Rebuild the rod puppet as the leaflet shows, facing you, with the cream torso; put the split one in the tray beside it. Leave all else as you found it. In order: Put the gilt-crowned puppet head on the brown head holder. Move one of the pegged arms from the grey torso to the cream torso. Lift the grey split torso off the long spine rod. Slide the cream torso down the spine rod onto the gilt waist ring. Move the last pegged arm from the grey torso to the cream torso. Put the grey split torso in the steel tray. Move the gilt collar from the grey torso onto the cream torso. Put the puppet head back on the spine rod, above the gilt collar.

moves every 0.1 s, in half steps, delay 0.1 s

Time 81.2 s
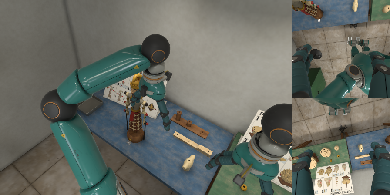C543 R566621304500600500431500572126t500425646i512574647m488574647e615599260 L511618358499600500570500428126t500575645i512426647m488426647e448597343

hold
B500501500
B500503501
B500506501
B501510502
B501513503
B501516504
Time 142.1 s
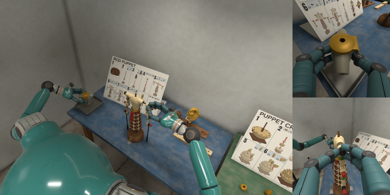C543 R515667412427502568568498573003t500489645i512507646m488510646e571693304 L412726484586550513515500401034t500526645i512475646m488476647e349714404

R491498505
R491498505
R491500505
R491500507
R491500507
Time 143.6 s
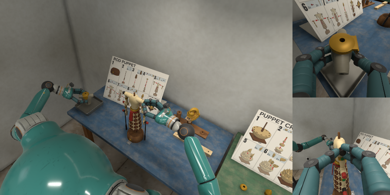C543 R510667416427502568568498573003t500489645i512507646m488510646e571691309 L412726484586550513515500401034t500526645i512475646m488476647e349714404

hold
hold
hold
hold
hold
hold
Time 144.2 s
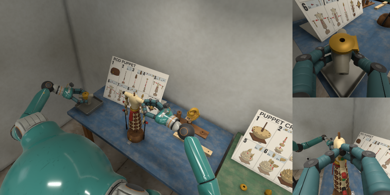C543 R510667416427502568568498573003t500489645i512507646m488510646e571691309 L412726484586550513515500401034t500526645i512475646m488476647e349714404

hold
Rt500509496i500494497m500490496
Rt500503499i500498499m500497499 L500504500
Rt500499500i500501500m500501500 L500508500500500502500
Rt500498500i500502500m500502500 L500510500
Rt500497500i500503500m500503500 L500510500500500502500
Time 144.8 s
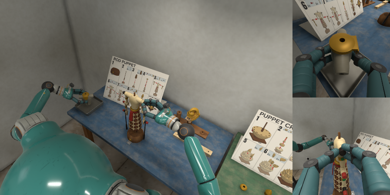C543 R509667416427502568568498573006t500487645i512509646m488511647e571691309 L412727484586550513515500401034t500526645i512475646m488476647e349714404

Rt500496500i500505500m500504500 L502512500
Rt500490500i500513500m500509500 L502510500498500502500
Rt500492500i500510500 L500510500
Rt500496500m500505500 L500510500500500502500
L502510500
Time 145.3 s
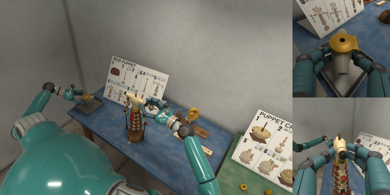C543 R509667416427502568568498573025t500477645i512520646m488520647e571691309 L412730484585551512514499401034t500526645i512475646m488476647e350714404

L502508500500500502500
L500510500500500502500
L500510500500500502500
L500510500
L500510500
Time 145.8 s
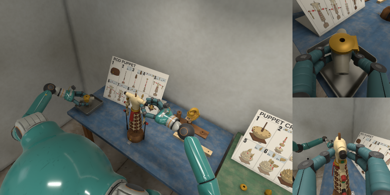C543 R509667416427502568568498573026t500478645i512521646m488521647e571691309 L413733484584553512514500401034t500526645i512475646m488476647e350714404

L500500500
hold
hold
hold
hold
hold
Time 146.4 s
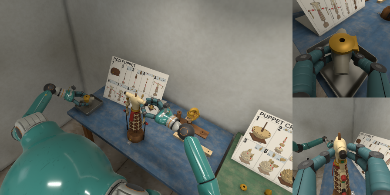C543 R509667416427502568568498573026t500478645i512521646m488521647e571691309 L413733484584553512514500401034t500526645i512475646m488476647e350714404

Lt500486496i500511498m500511497
Lt500494498i500505499m500505499
Lt500501500i500499500m500499500
Lt500502500i500498500m500498500
Lt500502500i500497500m500497500
Lt500503500i500496500m500496500
Lt500509500i500491500m500490500
Lm500490500
Lm500493500
Lt500503500
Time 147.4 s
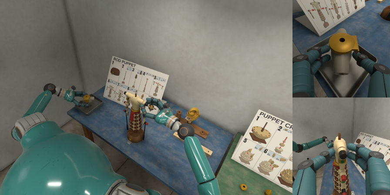C543 R509667416427502568568498573026t500478645i512521646m488521647e571691309 L413733484584553512514500401052t500535645i512466647m488466647e350714404

Rt500498500i500502500m500502500
R509500493t500490500i500511500m500511500
R522500480t500482500i500519500m500519500
R543506474500502500500t500476500i500524500m500524500
R562514478498506500500t500474500i500526500m500526500
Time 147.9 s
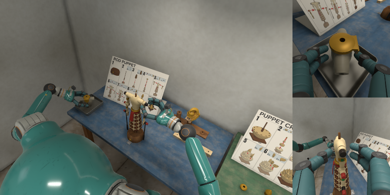C543 R512667414427502568568498573045t500468645i512530647m488530647e571691306 L412733484584553512514500401057t500538645i512464646m488463647e350714404

R579526490496512498500t500481500i500519500m500519500
R590536505496516498500m500511499
R593542513494518497500 L492496499
R593544515494520497500 L482488496t500499500m500501500
R595542513494520497500e499498486 L474482495
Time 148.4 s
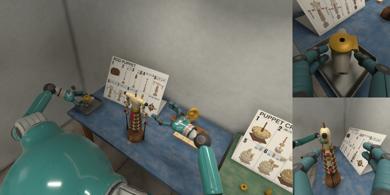C543 R533675413435506576576500565097t500442646i512556647m488556647e570694297 L412733484584553512514500401057t500538645i512464646m488463647e350714404

R595544513494520497500e501498492 L472480497500500502500
R595544513494520497500e500500498 L480478498499500512500
R593544515494520497500 L490478499495500526500
R595540515494520497500 L498476500495500532500
R595542515494520497500 L504476500495500534500
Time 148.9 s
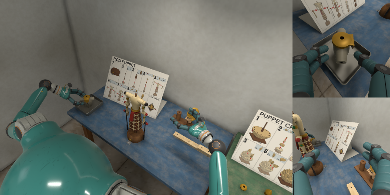C543 R560687417450511586587501550098t500442646i512557647m488557646e570695296 L406727483578561511515500401056t500537645i512464646m488464647e344708405

R593544515494520497500 L510476499495500536500
R593546517494520497500 L516478502495500536500
R580550520494518495500 L518480502495500534500
R560554526494518495500 L516480502495500534500
R535558532494518497500 L516482502495500534500
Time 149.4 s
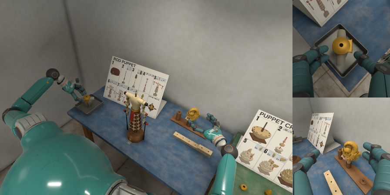C543 R585699422466517593594500534098t500442646i512557647m488557646e569696302 L408722483554584508515499401056t500537645i512464646m488464647e342694416

R512562537494516497500 L516482502495500534500
R499556536496512498500 L516482502495500536500
R495542530498508500500e490512517 L516484502495500536500
R496524518498506500500 L516484502495500534500
R497510506 L516484502495500534500
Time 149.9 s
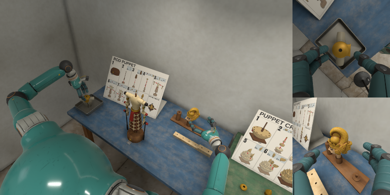C543 R589714431478520595597500522098t500442646i512557647m488557646e566701310 L412718483523597503516500401056t500537645i512464646m488464647e347679429

L514484501495500530500e540460540
L510488501498500522500e531468529
R500500500 L504494500499500512500e519484516
hold
hold
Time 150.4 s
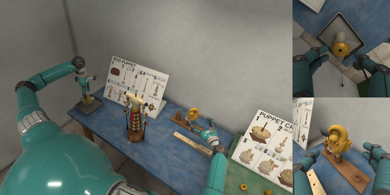C543 R589715431480521596598499521098t500442646i512557647m488557646e566701310 L414714484500600500516500401056t500537645i512464646m488464647e356671439

L500500500500500500500
hold
R497500508 L500506498
R494502520 L500514498
R489504533 L498522498
R488506541 L498530500
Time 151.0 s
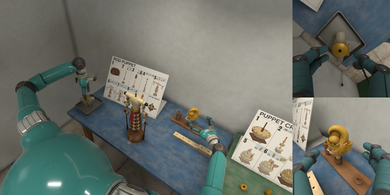C543 R588715434479521596598499521098t500442646i512557647m488557646e565701312 L414716483500600500516500401056t500537645i512464646m488464647e356671438

R487508547 L498528500500498500500
R489510549 L500522500
R490508541 L500512500
R493506529
R496504516
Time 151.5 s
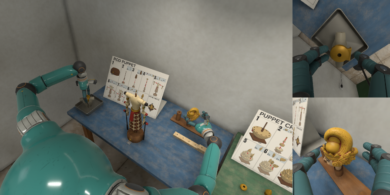C543 R585717446479521596598500521098t500442646i512557647m488557646e562701323 L413722483500600500517500401056t500537645i512464646m488464647e355674438

hold
hold
Rt500506500i500496500m500495500 Lt500495500i500505500m500505500
hold
Ri500496500m500495500 Lt500495500i500505500m500505500
Ri500496500m500494500 Lt500495500i500505500m500506500
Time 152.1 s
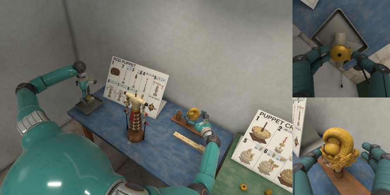C543 R585718447480521596598499521090t500447646i512554647m488553646e562701326 L413722483500600500517500401049t500533645i512467647m488468647e355674438

Ri500496500m500494500 Lt500495500i500505500m500506500
Rt500502500i500496500m500494500 Lt500495500i500505500m500506500
Rt500503500i500495500m500494500 Lt500499500i500501500m500502499
Rt500504500m500495500 Lt500493498i500504499m500506498
Rt500499500i500495500m500499500 Lt500487496i500509498m500510497
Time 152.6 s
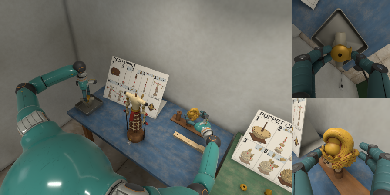C543 R585718447480521596598499521081t500449646i512548647m488546646e562701326 L413722483500600500517500401042t500530646i512471647m488471647e355674438

Ri500495500 Lt500483495i500511497m500513497
Ri500495500 Li500511497
Ri500495500 Li500512497m500514497
Ri500495500
Ri500495500
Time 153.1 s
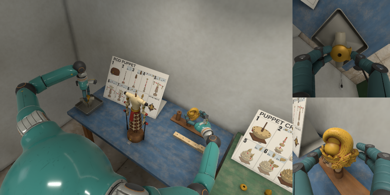C543 R585718447480521596598499521079t500447646i512541647m488546646e562701326 L413722483500600500517500401039t500529645i512472646m488472647e355674438

Ri500495500
Ri500495500
Ri500495500
Ri500495500
Ri500495500
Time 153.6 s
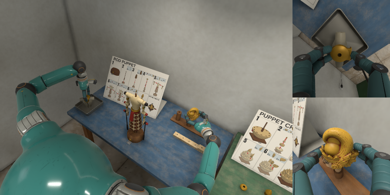C543 R585718447480521596598499521076t500447646i512534647m488546646e562701326 L413722483500600500517500401039t500529645i512472646m488472647e355674438

Rt500508500i500497499m500497500
Rt500514500i500493499m500492500
Rt500520499i500489498m500488500
Ri500487497m500487499
Rt500518499i500485497m500485499
R500492500 L500498500
R500470500 L500490500
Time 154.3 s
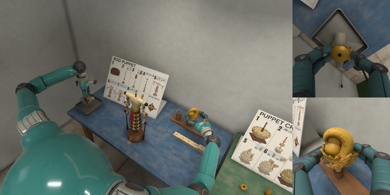C543 R585718447480521596598500521071t500451645i512533647m488545646e562701326 L413722483500600500517500401039t500529645i512472646m488472647e355674438

R502454500t500518499m500486499 L500480500
R500468500 L500470500
R500492500 L500464500e498470504
L500470500e496462504
L500480500e498474502
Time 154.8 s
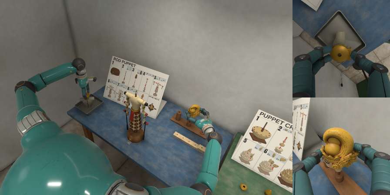C543 R585711447480521596598499521071t500451645i512533647m488545647e564698324 L414716483500600500517500401039t500529645i512472646m488472647e355670438

L500490500
hold
hold
hold
R501478494500496500500 L513486489500504500500
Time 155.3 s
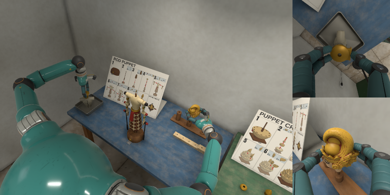C543 R585711447480521596598499521071t500451645i512533647m488545647e564698324 L414713483500600500517500401039t500529645i512472646m488472647e355666438

R503454490500492500500 L530468479500510500500
R504428484500488500500 L549450467500516500500e521472516
R500416480500486500500e529454489 L560440458500518500500e524454518
R488410475500482500500 L565432454500520498500e532454521
R473416471500480500500 L565432452500520498500e536458522
